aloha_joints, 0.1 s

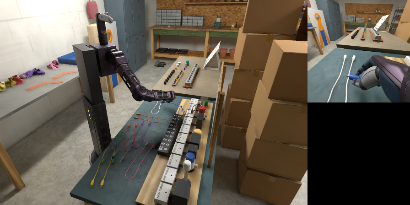R joints -2 54 -9 80 107 -61 -34, 385 -302 48, -24 55 -80, 92 39 0, 3, tips 13 29 105, 13 50 106, 6 38 53, -8 34 48, -18 34 44. Torso joints 744. Base. Camera -483 -1382 838, 50 71 -50, 81 -59 -2
[-0.027, 0.937, -0.160, 1.394, 1.871, -1.063, -0.588, 0.03, 0.013, 0.029, 0.105, 0.013, 0.050, 0.106, 0.006, 0.038, 0.053, -0.008, 0.034, 0.048, -0.018, 0.034, 0.044, 0.744, 0.000, 0.000, 0.000]

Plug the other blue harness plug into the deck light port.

[-0.170, 1.088, -0.048, 1.556, 1.865, -0.997, -0.558, 0.00, 0.014, 0.043, 0.100, 0.015, 0.036, 0.101, 0.006, 0.038, 0.053, -0.009, 0.035, 0.048, -0.018, 0.035, 0.043, 0.743, 0.000, 0.000, 0.000]
